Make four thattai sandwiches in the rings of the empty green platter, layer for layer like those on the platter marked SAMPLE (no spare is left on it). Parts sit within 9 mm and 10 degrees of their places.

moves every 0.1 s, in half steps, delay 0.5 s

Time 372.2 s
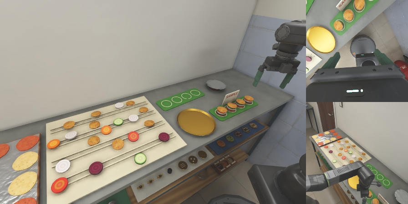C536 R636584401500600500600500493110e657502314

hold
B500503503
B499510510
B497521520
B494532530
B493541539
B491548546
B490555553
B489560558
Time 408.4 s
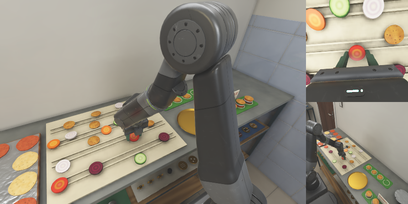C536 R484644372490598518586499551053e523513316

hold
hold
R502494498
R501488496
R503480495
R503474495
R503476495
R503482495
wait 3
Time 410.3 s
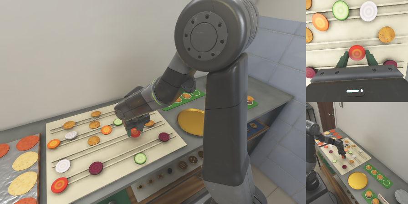C536 R487636375490598517586500550053e529510314

R564496585495500497500
R564498585495500497500
R564498585495502497500
R564498585497502496500
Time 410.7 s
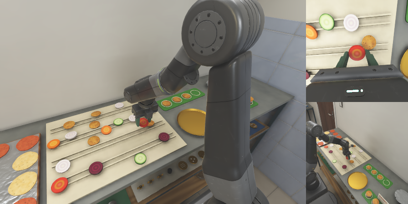C536 R496632387492599513586500551053e532511318

R565500583497500496500
R565500583497500496500
R564500585495500497500
R562500586495500497500
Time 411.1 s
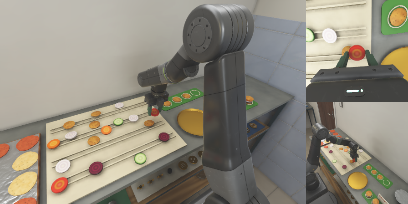C536 R512632409494599509586501550053e535516334

R563506583
R563510581497500496500
R559516578495500497500
R551524571495500497500
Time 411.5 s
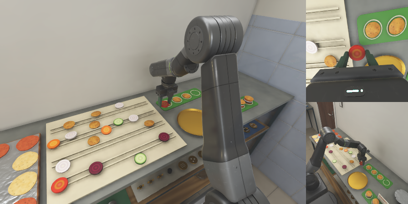C536 R526632428497600505586500550053e539523347

R541528554
R530526538500500498500
R518518522
R510512511
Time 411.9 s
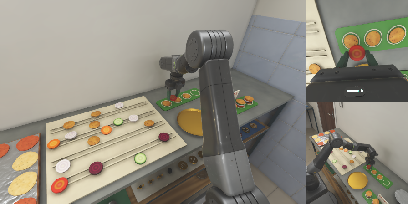C536 R538634444498600502586500550053e542531358

R503504504
R500500498500500500500
hold
hold
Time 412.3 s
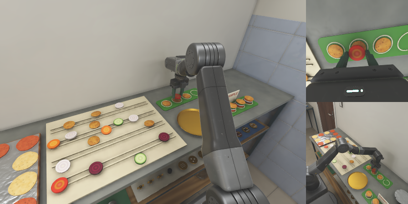C536 R546640456500600500586500550053e546544371

hold
hold
hold
R497496496
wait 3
R498510498
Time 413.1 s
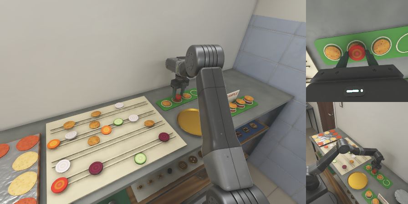C536 R547641457500600500586500550053e546544372

R498520498
R500518498
R500510498500500500514
hold
hold
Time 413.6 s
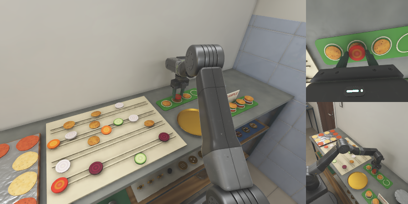C536 R547641456500600500586500550053e546544371

hold
hold
hold
hold
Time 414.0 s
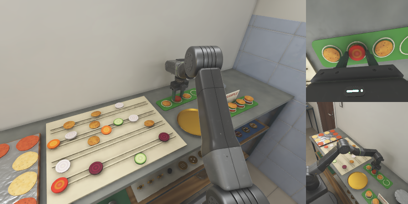C536 R546645456500600500586500550053e545546373

hold
R499490496
R499480496
R492462487
R482450476
R466450453
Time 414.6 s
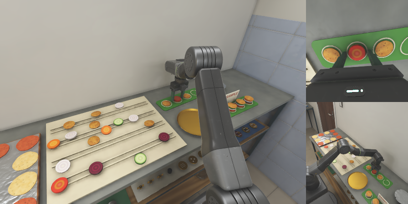C536 R546645456500600500586500550067e545546373

R451462433
R439474420
R436484415
R436492413
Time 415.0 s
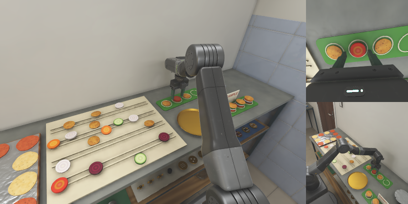C536 R545639455500600500586500550067e545544371

R436496415
R436498415
R436498415
R436498415
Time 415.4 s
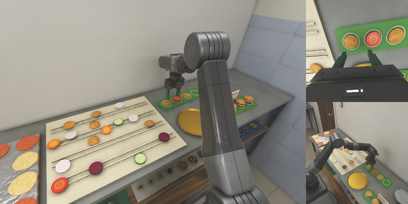C536 R534632440500600500586500550067e542532360

R436498415
R436498413
R436498415
R438498414
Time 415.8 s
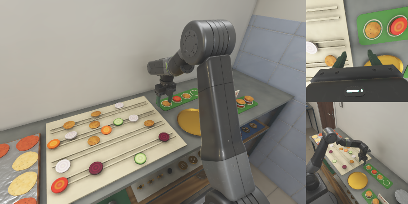C536 R518632420500600500586500550067e535522344

R438500414
R438500414
R437498417
R436498415
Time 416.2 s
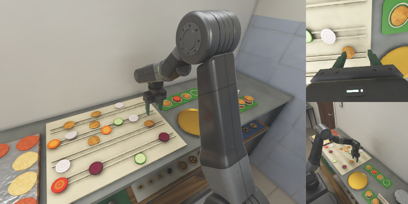C536 R504631401500600500586500550067e531517332

R438498414
R438498414
R437498417
R438500414
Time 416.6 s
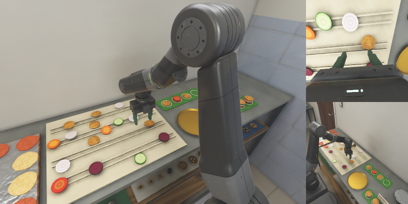C536 R490632382500600500586500550067e527513322

R438500414
R438502416
R439506418
R441512420
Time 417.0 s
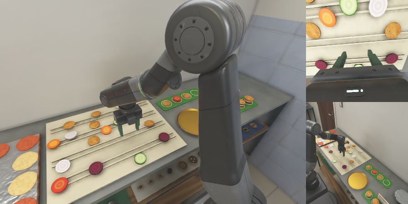C536 R476631364500600500586500550067e524512312

R446514425
R456516440
R469518456
R480516473
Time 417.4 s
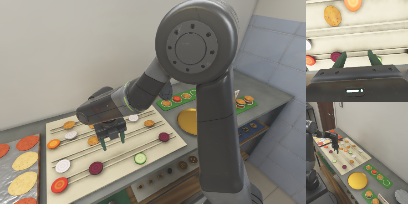C536 R462632345500600500586500550067e519512305

R490510485
R497504494
hold
hold
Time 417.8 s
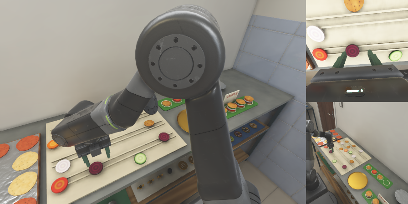C536 R452636332501600500586499550067e512515300

hold
hold
R504498499
R506498501
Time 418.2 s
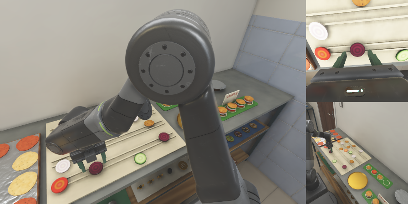C536 R451638330500600500586500550067e511515299

R507498503
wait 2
R502516500
R504530501
R502528502
R502516500500500500489
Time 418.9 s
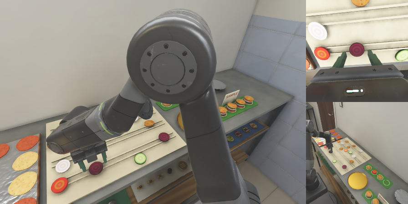C536 R451638330500600500586500550067e511515299

R504508499
R504502499
R502500500
hold
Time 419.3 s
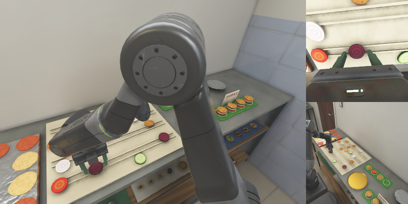C536 R451642330500600500586500550067e508517300

hold
hold
hold
R502498500500500502497
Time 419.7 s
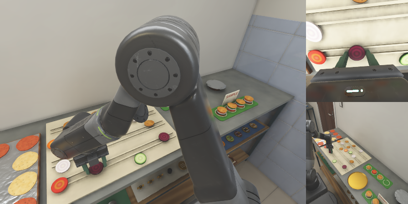C536 R451644330500600500586500550056e507518300

hold
R504498501500500500500
hold
hold
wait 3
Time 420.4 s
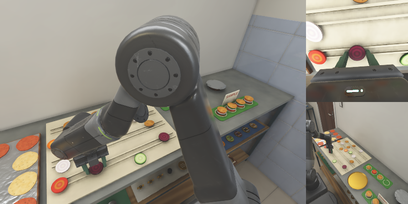C536 R451644330500600500586500550053e507517300

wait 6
R502494500
R502488500
R502480500
R502474500
R502476500
R502482500
R502490500
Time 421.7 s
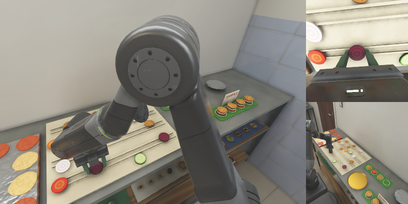C536 R451643330500600500586500550053e508517300

hold
hold
R507494507
R513488516
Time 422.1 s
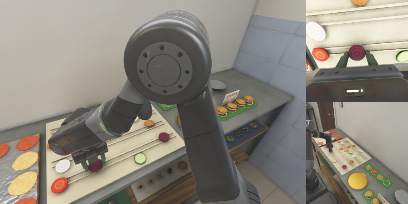C536 R451639330500600500586500550053e510516299

R523482531
R533478543
R544478562
R554482577
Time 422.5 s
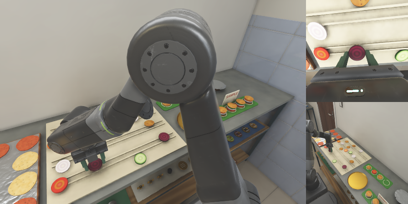C536 R452638331500600500586500550053e511515299

R560488584
R560492584
R560496584
R560496586
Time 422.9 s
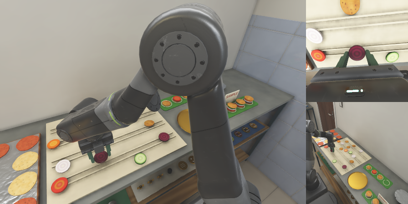C536 R457634338500600500586500550053e515514302

R560498586
R560498584
R560498584
R560500584
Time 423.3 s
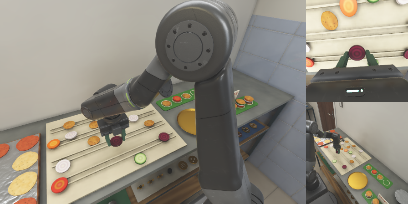C536 R471632359500600499586501550053e521512311

R560500584
R560498584
R562498584
R560498584
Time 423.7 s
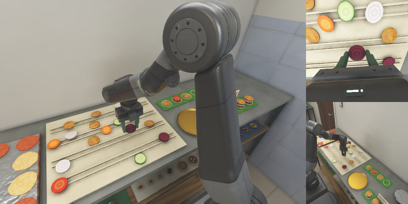C536 R483631378499600499586501550053e525514320

R560498584
R560498584
R560500584
R559502582
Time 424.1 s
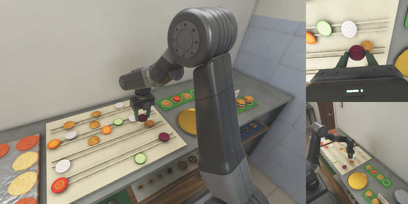C536 R495632394500600499586501550053e527516328

R557506582
R557510582
R555518581
R552524573
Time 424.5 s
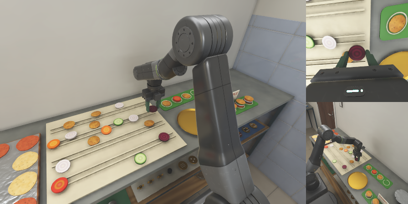C536 R509632416500600499586501550053e531522342

R541526556
R530524540
R518520524
R508514511
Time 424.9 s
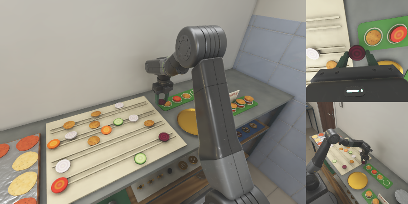C536 R522634434500600499586501550053e535530355

R501504504
hold
hold
hold
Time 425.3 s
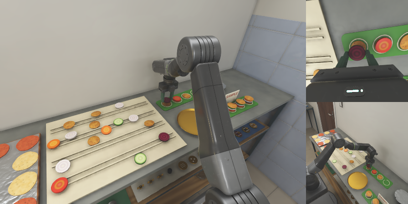C536 R529640444500600499586501550053e537537363

hold
R499498496
R497498494
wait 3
R500508498
